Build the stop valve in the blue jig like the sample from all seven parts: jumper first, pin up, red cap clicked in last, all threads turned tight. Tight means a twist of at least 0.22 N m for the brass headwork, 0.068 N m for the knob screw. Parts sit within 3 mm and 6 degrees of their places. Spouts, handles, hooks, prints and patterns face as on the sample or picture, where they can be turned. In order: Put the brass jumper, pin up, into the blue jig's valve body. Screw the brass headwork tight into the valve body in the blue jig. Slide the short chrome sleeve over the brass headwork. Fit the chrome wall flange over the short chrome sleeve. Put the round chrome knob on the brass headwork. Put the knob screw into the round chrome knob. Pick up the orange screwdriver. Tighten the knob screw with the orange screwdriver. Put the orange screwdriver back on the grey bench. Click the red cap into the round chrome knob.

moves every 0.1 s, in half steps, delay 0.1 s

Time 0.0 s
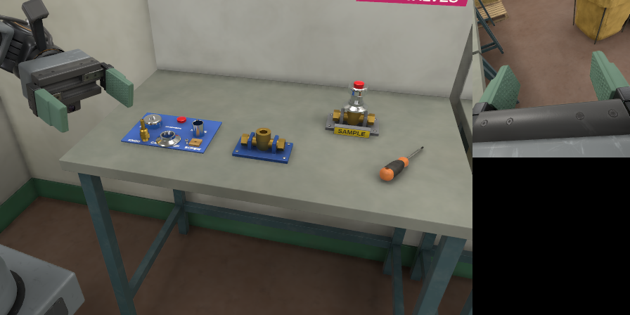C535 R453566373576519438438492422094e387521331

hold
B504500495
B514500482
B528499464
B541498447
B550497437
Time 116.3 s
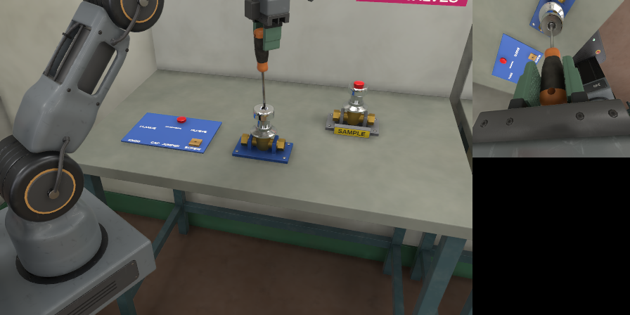C535 R514584475499600499545500411030e455539414

R497502500
hold
R500502500
R500504500
R500506500
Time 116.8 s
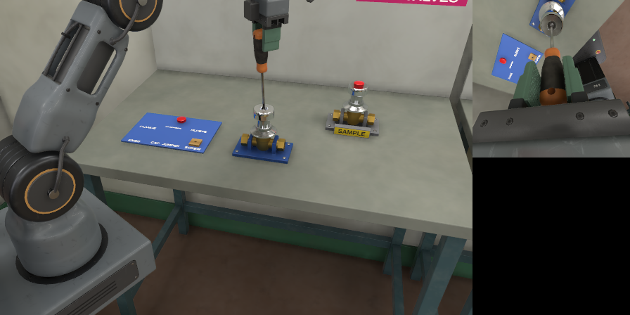C535 R514585475499600499545500411030e455538414

R500506500
R500504500
R500500500
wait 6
R501502502
R501504502
R500504500500506500500
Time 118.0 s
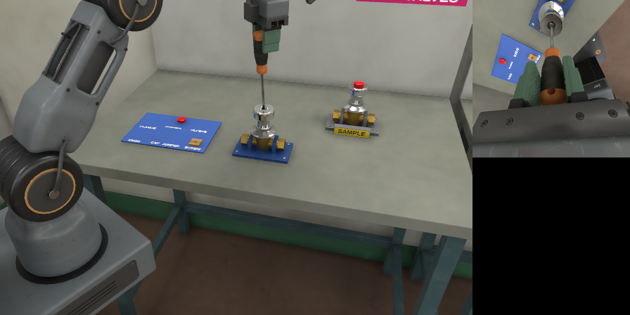C535 R514585475499600499545500411030e455539414

R502506499502542499500
R502506499500580500500
R502506499500598500500
R502506499500602500500
R499506498500602500500
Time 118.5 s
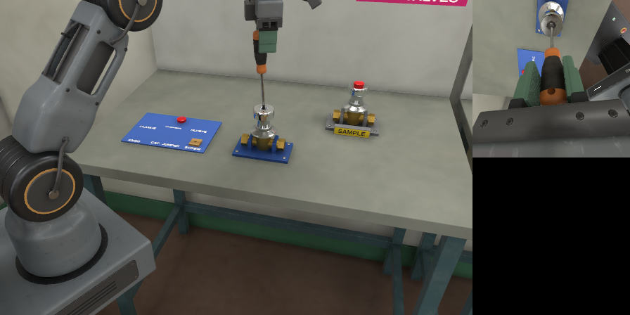C535 R514585474499600499490499401030e455538414

R500506500500602500500
R500506500500604500500
R500506500500604500500
R500506500500602500500
R500506500500602500500
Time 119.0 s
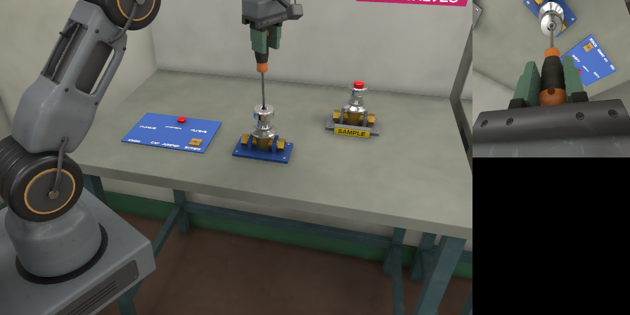C535 R514585474499600499414499449030e454538413

R500506500500602500500
R498506501500604500500
R498506501500604500500
R498506501500602500500
R498506501500602500500
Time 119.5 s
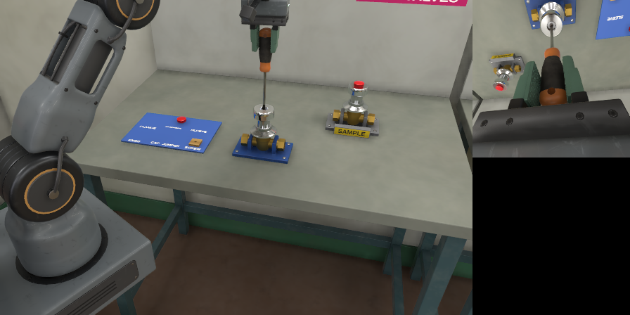C535 R513585474500600499408500539030e454537413

R498506501500598500500
R501506502501576502500
R501506502501550502500
R501506502500538500500
R498506501500534500500
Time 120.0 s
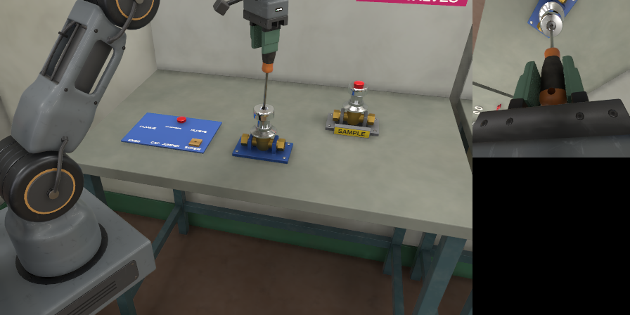C535 R513585474499600499453500588030e454537413

R498506501500534500500
R501506502500534500500
R501506502500534500500
R501506502501534502500
R501506502501534502500
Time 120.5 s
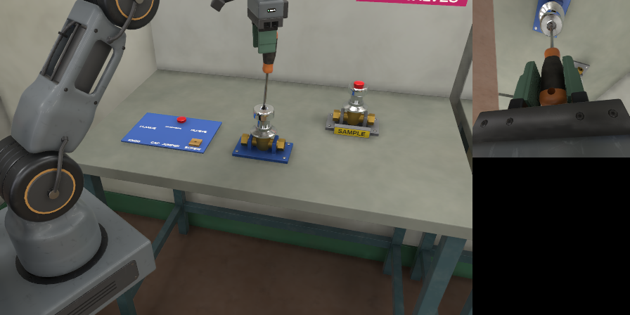C535 R513585474500600499482501598030e454537413

R501506502500536500500
R500506503500536500500
R500506503500534500500
R501506502500534500500
R501506502501534502500
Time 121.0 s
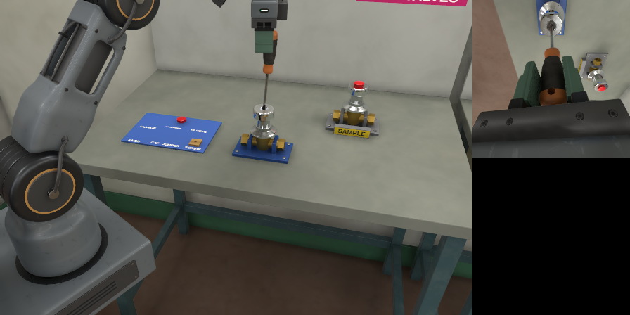C535 R513585475500600499517501599030e454538414

R500506500501534502500
R501506502500534500500
R501506502500534500500
R501506502500538500500
R501506502500562500500
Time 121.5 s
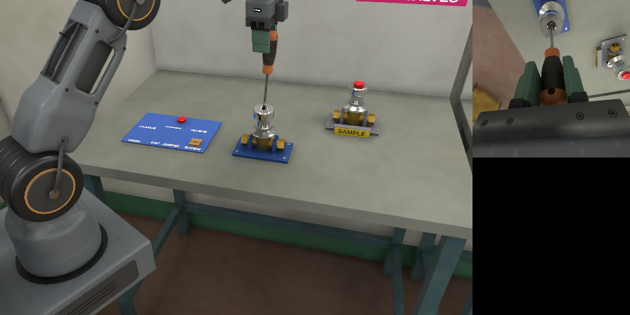C535 R513585475499600499547501588030e454538414

R501508502500588500500
R501508502500600500500
R503508500501602502500
R504508502501602502500
R504508502500604500500
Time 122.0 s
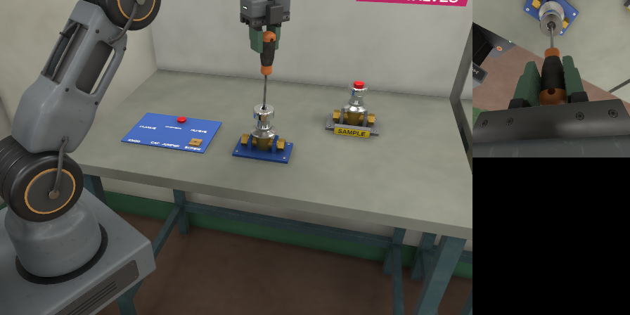C535 R513585475499600500595501530030e454538414

R501508502500604500500
R501508502500596500500
R503508500500560500500
R501508502500524500500
hold
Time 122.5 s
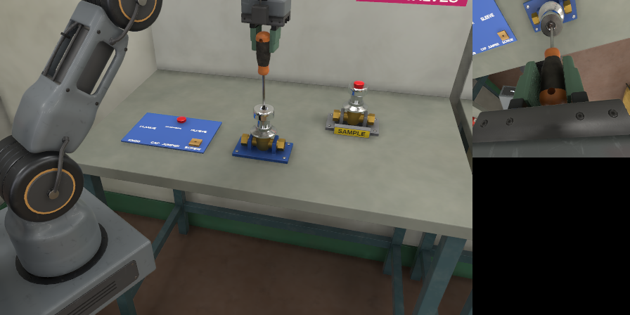C535 R514585475499600499591500459030e455538414

hold
R501500502
R501494502500492500500
R500492500500456500500
R497494500502418499500
